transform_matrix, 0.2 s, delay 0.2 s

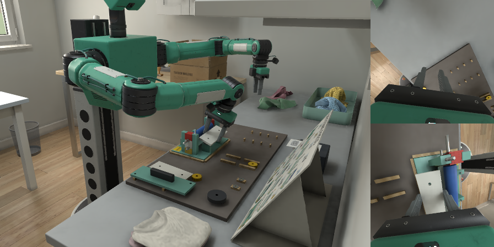R 541 -20 88, -32 0 -95, -95 1 32, 55. L 586 376 185, 0 -1 -100, 70 -71 0, 32. Base. Camera 998 -1008 546, -48 80 -36, 86 51 1
right matrix: -0.006 -0.949 -0.316 0.541 -1.000 0.008 -0.004 -0.020 0.006 0.316 -0.949 0.088; gripper: 0.055
left matrix: 0.711 0.703 -0.005 0.586 0.703 -0.711 -0.006 0.376 -0.007 0.001 -1.000 0.185; gripper: 0.032
base: 0.000 0.000 0.000

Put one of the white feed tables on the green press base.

right matrix: -0.006 -0.949 -0.316 0.539 -1.000 0.008 -0.004 -0.021 0.006 0.316 -0.949 0.082; gripper: 0.045
left matrix: 0.711 0.704 -0.005 0.586 0.703 -0.711 -0.006 0.376 -0.007 0.001 -1.000 0.185
